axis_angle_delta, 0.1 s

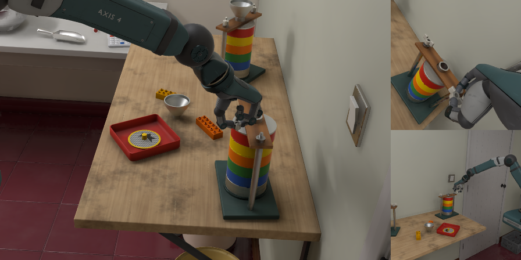R 603 328 233, 0 0 -100, 87 49 0, 5, tips 18 33 106, 18 60 108, 7 45 63. Base. Camera 654 -562 815, -13 82 -55, 98 19 5

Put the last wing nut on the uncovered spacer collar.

position: 3.9 0.6 1.6; rotation: -0.01 0.00 -1.00 1.5; gripper: 0.0; thumb: 0.0 0.3 -0.2; index: 0.1 -0.7 -0.4; middle: 0.0 0.0 0.0
